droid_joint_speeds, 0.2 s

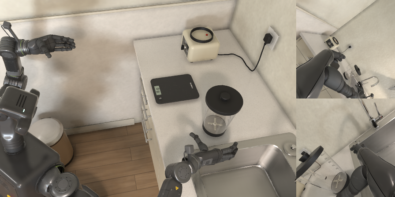R joints 101 102 -79 112 35 -35 142, 541 -556 114, 93 30 -23, 31 -95 0, 96, tips 15 -36 106, 21 130 107, 4 130 108, -13 131 104, -31 125 83. L joints 84 37 -10 122 81 -71 113, 437 99 324, -1 -100 5, -100 1 7, 96, tips 15 12 123, 21 -106 124, 4 -106 125, -13 -107 122, -28 -104 102. Torso joints 142. Camera -25 -629 970, 53 36 -77, 56 -83 0

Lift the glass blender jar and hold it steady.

[-0.01, -0.19, -0.07, -0.10, -0.20, -0.03, 0.18, 0.00, 0.000, 0.000, 0.000, 0.000, 0.000, 0.000, 0.000, 0.000, 0.000, 0.000, 0.000, 0.000, 0.000, 0.000, 0.000, 0.00, 0.00, 0.00, 0.00, 0.00, 0.00, 0.00, 0.00, 0.000, 0.000, 0.000, 0.000, 0.000, 0.000, 0.000, 0.000, 0.000, 0.000, 0.000, 0.000, 0.000, 0.000, 0.000, 0.000]
